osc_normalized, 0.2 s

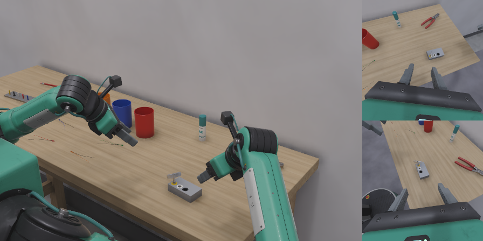R 605 -200 163, 27 64 -72, 95 -29 10, 78. L 567 57 194, 61 -24 -75, -48 -87 -10, 45. Camera -191 -708 788, 70 54 -46, 61 -79 -1

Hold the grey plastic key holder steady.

[0.117, 0.117, -0.199, 0.009, 0.055, 0.113, -0.42, 0.106, -0.183, -0.162, -0.030, 0.090, 0.187, 0.18]
